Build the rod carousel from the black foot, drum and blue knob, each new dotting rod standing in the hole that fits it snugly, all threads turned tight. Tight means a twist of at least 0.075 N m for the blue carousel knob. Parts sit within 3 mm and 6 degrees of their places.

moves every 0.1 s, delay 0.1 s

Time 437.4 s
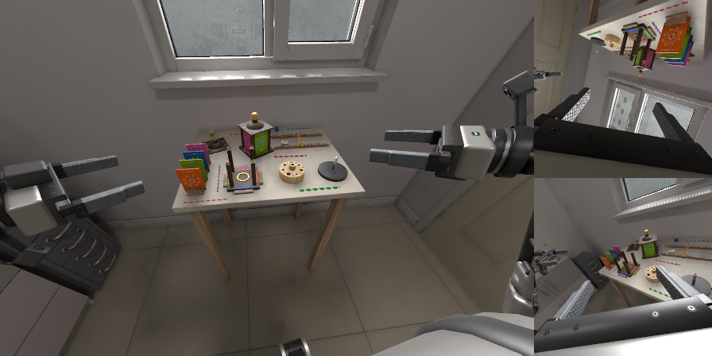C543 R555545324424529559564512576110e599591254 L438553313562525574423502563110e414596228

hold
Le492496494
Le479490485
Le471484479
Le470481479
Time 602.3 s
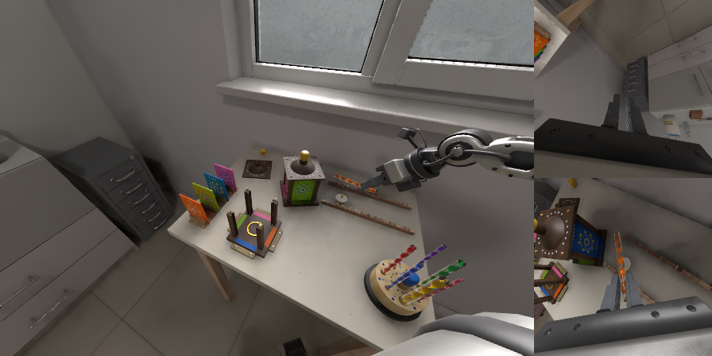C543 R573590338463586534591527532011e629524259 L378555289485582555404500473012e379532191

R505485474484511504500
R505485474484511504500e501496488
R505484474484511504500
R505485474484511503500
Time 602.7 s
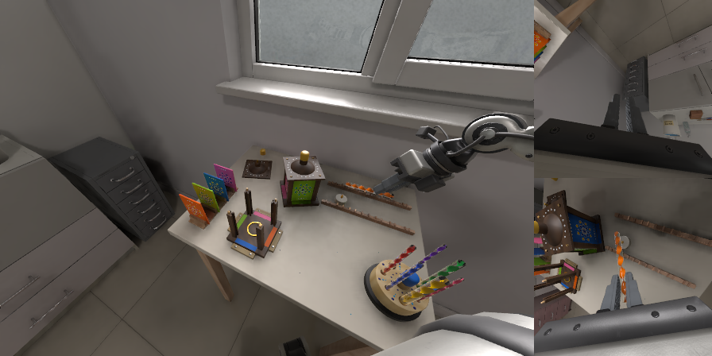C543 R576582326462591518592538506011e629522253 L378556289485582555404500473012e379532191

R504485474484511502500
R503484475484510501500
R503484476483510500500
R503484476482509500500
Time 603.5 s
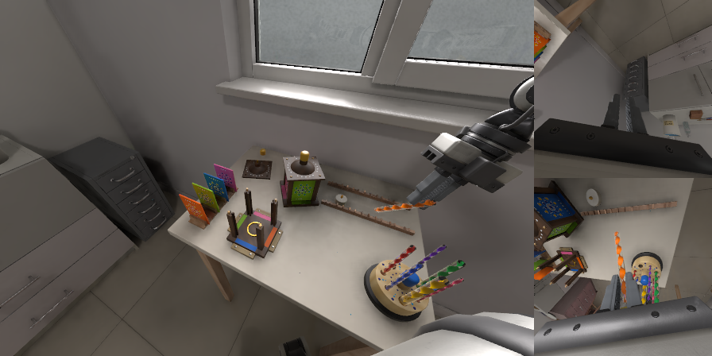C543 R578569306463592485588530464011e629518248 L378556289485582555404500473012e379532191

R500488478482509499500
R498493479483510499500e500502501
R496499481483510499500e500502503
R493507484483509500500
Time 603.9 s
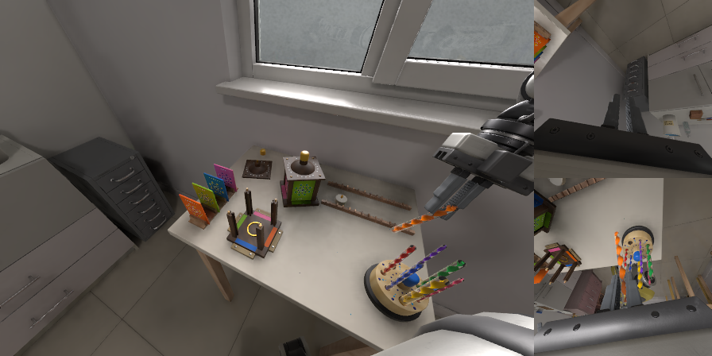C543 R577566297461586467582516445011e629518249 L378556289485582555404500473012e379532191

R491512486483508500500
R492514489486507499500
R493514492490506499500
R495513495494504500500
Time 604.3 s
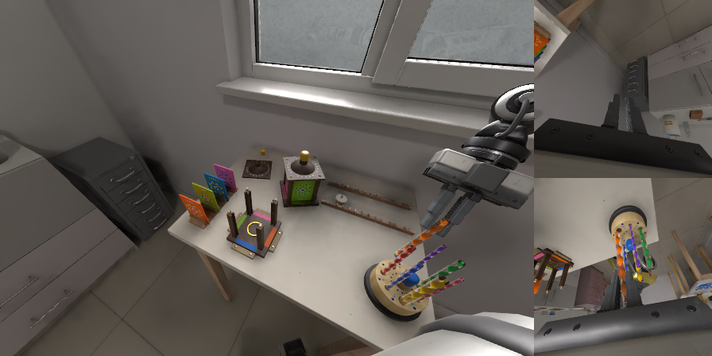C543 R574571292457578455575503434011e629519252 L378556289485582555404500473012e379532191

R498510497497502500500
R500505499
R500502500
R500500500500500500500
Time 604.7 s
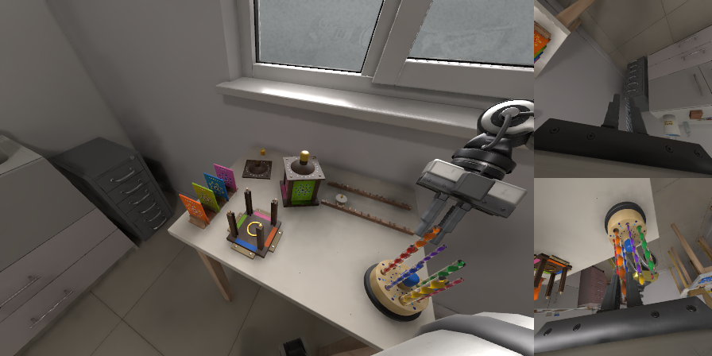C543 R573574291457577453574501433011e629519253 L378556289485582555404500473012e379532191

hold
R500500500
R500501500
R500502500
R500504499
R500505499
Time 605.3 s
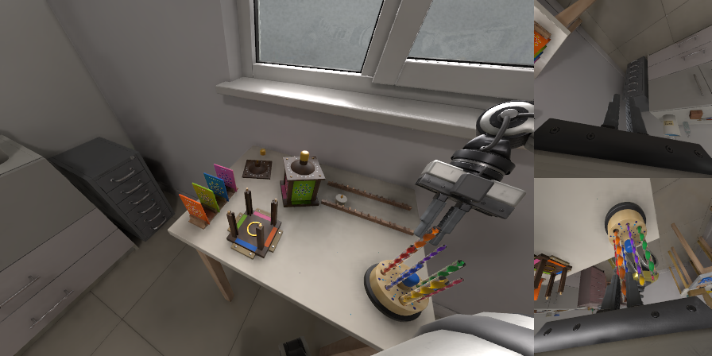C543 R573575291456577453574501433011e629519253 L378556289485582555404500473012e379532191

R500506500
R500506500
R500506500
R500500500
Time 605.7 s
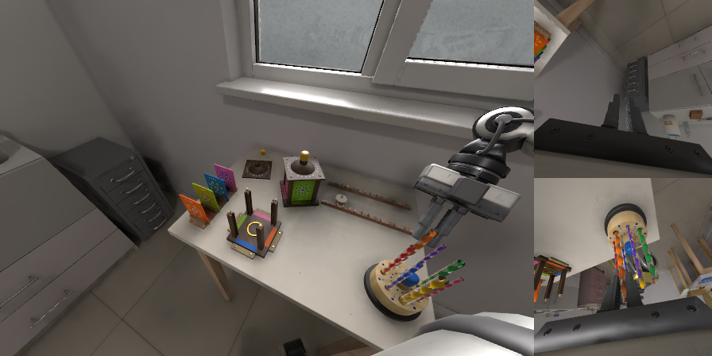C543 R574576291456577453574501433011e629519254 L378556289485582555404500473012e379532191

hold
hold
hold
hold
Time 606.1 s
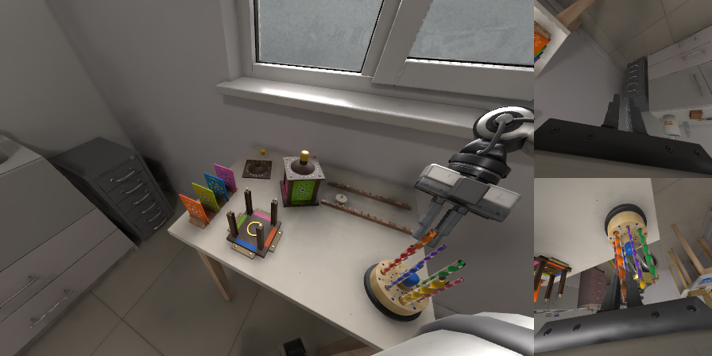C543 R573576291457577453574501433011e629519253 L378556289485582555404500473012e379532191

hold
R500499500
R500498500
R500498501
R501498501
R501500500
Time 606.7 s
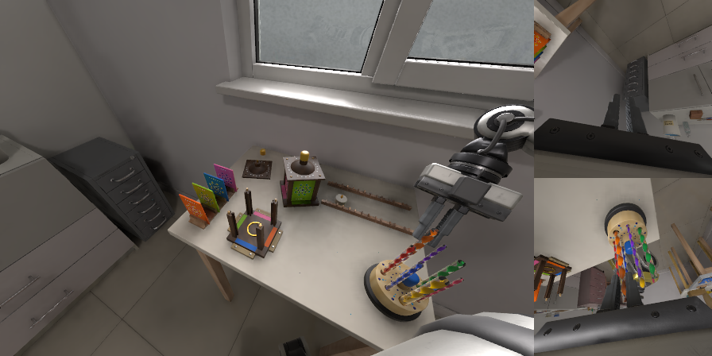C543 R573576291457577453574501433011e629519253 L378556289485582555404500473012e379532191

R500502500
R500504500
R500504500
R500504500
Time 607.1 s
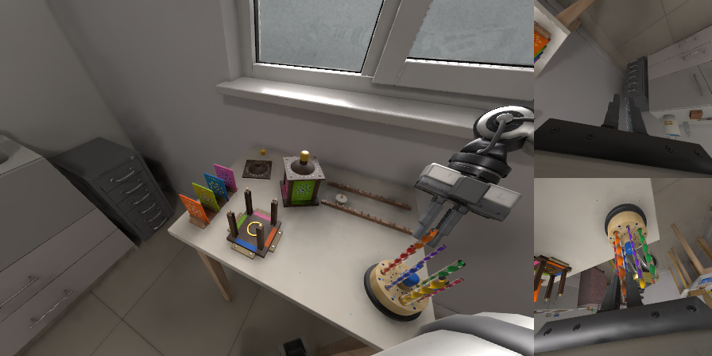C543 R574576291456577453574501433011e629519253 L378556289485582555404500473012e379532191

R500505500
R500506500
R500506500
R500506499
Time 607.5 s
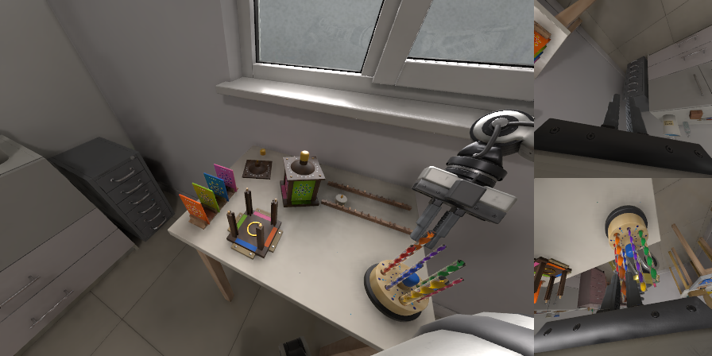C543 R574578291456577453574501433011e629519254 L378556289485582555404500473012e379532191

R500507499
R500508499
R500508500
R500507500
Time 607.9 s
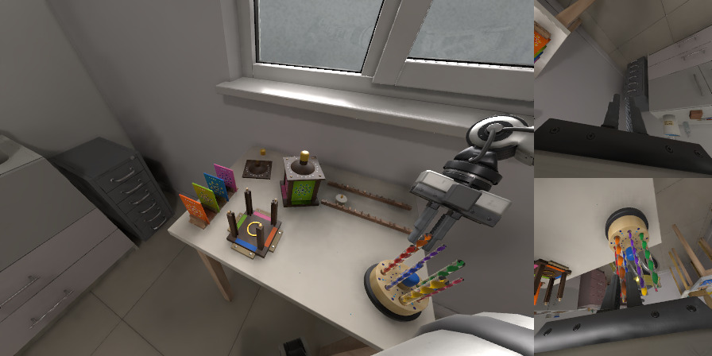C543 R573581291456577453574501433011e629519255 L378556289485582555404500473012e379532191

R500507499
R500507499
R500507499
R500507500
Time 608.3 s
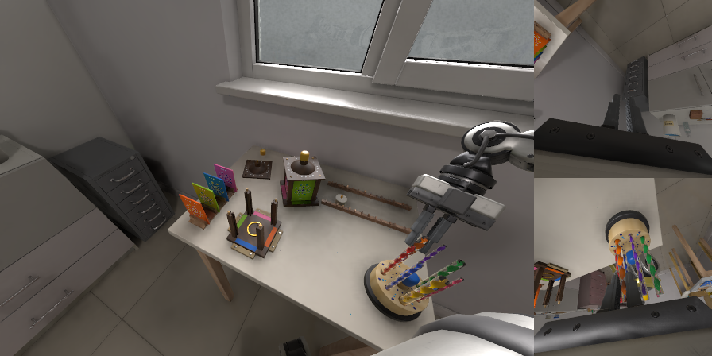C543 R574583291456577453574501433011e629519255 L378556289485582555404500473012e379532191

R500507500
R500500500
hold
hold
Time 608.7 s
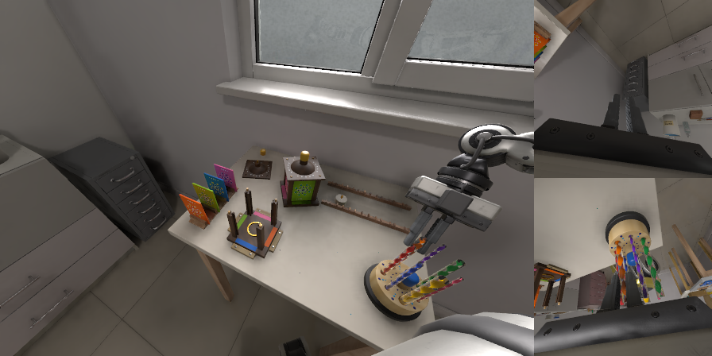C543 R574584291456577453574501433011e629520255 L378556289485582555404500473012e379532191

hold
hold
hold
R500500500500500500510
R500500500500500500506
